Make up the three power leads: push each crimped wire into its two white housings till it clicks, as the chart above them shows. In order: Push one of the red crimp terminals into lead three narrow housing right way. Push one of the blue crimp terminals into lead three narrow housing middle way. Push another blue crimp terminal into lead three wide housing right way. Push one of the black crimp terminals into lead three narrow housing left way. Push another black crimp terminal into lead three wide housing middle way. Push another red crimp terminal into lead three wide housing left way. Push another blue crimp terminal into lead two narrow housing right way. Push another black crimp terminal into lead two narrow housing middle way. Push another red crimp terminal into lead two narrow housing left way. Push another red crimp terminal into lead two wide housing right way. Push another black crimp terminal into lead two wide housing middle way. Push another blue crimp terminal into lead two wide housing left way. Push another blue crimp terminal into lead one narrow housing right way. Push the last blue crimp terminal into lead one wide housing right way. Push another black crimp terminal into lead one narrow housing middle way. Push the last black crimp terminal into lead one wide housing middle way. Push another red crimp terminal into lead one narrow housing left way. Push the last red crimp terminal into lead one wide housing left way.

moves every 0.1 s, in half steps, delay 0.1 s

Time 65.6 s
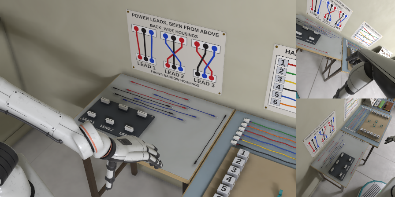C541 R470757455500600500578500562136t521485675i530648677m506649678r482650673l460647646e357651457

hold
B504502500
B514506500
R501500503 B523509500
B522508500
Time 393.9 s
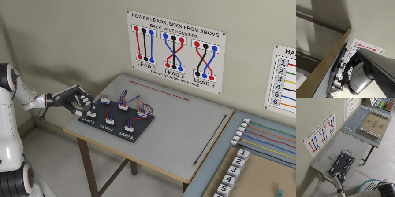C541 R421804586584530455549495587000t523556655i526575657m509564589r485562579l469559572e361702519

R503512495500500500500
R501510494
R501510491
R501512491
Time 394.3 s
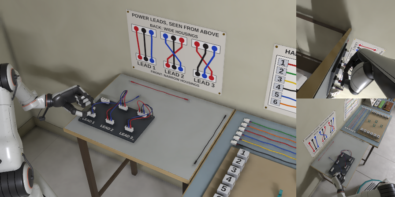C541 R421805586584530455549495587000t523556655i526575658m509564589r485562579l469559572e361702520

hold
R502512492t505522487i505477484
hold
hold
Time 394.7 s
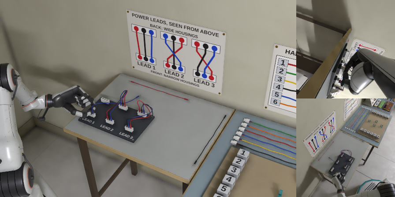C541 R421805586584530455548495587000t523556655i526575658m509564589r485562579l469559572e361703520

R501506494
hold
hold
R501508494
hold
R502510492
hold
R501512494
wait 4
Rt502512494i502488493
R502510492t499500500i500499500
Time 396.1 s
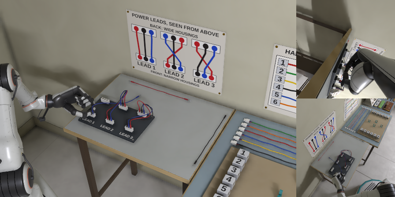C541 R421806586584530455549494587000t523556655i526575658m509564589r485562579l469559572e361703520

R502508492t500499500i500501500
Rt500498500i500502500
R501506494t500497500i500502500
Rt500496500i500503500
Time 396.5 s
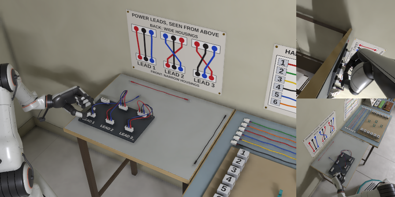C541 R421806586584530455549495587000t523554655i526576657m509564589r485562579l469559572e361703520

R502504497t501492500i499511500m500498506r500497504l501498504
R502502497t501495500i499512500m500499506r500498504
R500500500i499511500m500497511r500497509l501497508
R493494503i500502500m500499510r500499506l500499505
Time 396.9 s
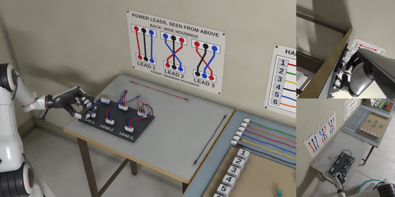C541 R421806586584530455549495587006t524547655i525588657m509563594r485559583l469557576e361703520

R484484507i500497500m499500508l501499504
R479470511m499501505r500500503l501500502
R480452514503504502500l501500502
R486436515511510504500r500500503l501500503
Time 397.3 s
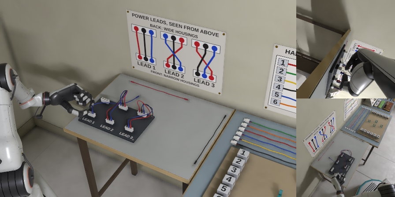C541 R418802588584530455549495587005t524547655i525587657m509562604r485558590l469556581e360702519

R498422515524520507500m500500501r500500503
R509416512536528510500l501500502
R516424508539532512500r500499502
R520434505538532511500
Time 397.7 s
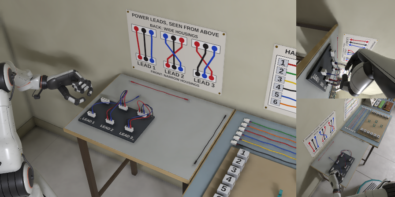C541 R417786591573546450563482575005t524548655i525586657m509561605r486558593l470555584e361698513

R526442506538532511500
R533448508539534512500
R538456511539532512500
R541464513540532510500
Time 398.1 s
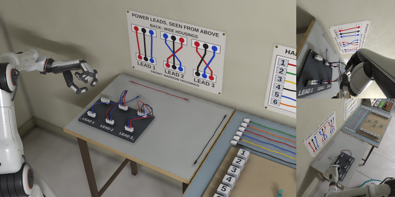C541 R422775593555567450582470549005t524548655i525586657m509561605r486557594l470556585e365696510

R546470513540532510500
R547478514538532511500
R550484514538532511500
R550490514540530510500
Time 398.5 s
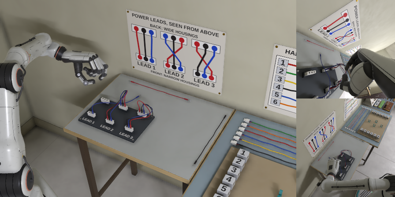C541 R431770597537585462593468517005t524548655i525586657m509561605r486557594l470556585e370696511

R552494515540530510500
R554496516540532510500
R555502517540532510500
R557506518539530512500
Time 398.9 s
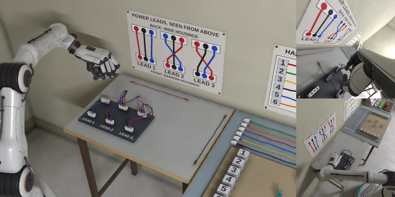C541 R442770602522596483596476485005t524548655i525586657m509561605r486557594l470556585e376697513

R559514519541530513500
R563524519540530510500
R561540518534526509500
R559552519528520508500
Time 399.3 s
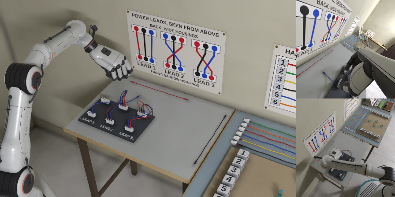C541 R455776609512599508590493458005t524548655i525586657m509561605r486557594l470556585e384700515

R547556514517512503500
R532546510
R514526504
R503508499
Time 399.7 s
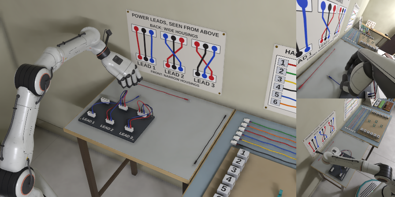C541 R464787613510598517587500450005t524548655i525586657m509561605r486557594l470556585e389705518

hold
hold
hold
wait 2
R507530509508498495500
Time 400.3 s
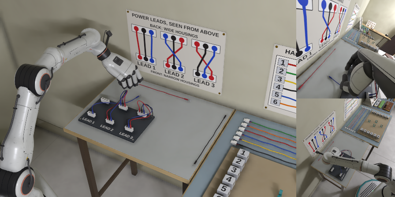C541 R464787613510598517587500451005t524548655i525586657m509561605r486557594l470556585e390705519

R512562519517498491500
R516584524521498489500
R517584526523498488500
R513582522517498491500
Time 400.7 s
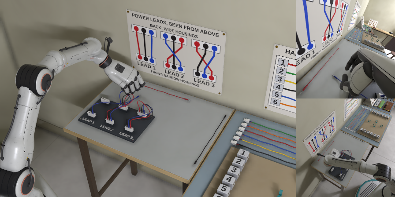C541 R467799617515595526588499452005t524548655i525586657m509561605r486557594l470556585e390706520

R510572515510498495500
R505556508
R502542501
R499524497
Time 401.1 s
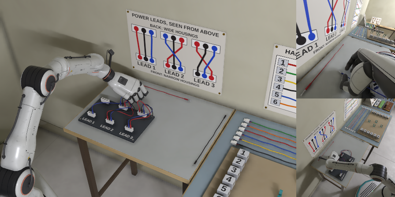C541 R469814622518592534588500453005t524548655i525586657m509561605r486557594l470556585e392711525

R499512497
hold
R498504499
Rt501500500
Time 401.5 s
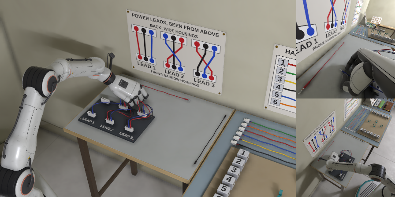C541 R469818622518592534589500454004t524548654i525586657m509561605r486557594l470556585e393712525

hold
hold
Ri500499500
R501500498
hold
R500500500
R500500500
Ri499499500l501499501
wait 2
Rt500504500i501495500
Rl500501499
Rt500504500i501495500
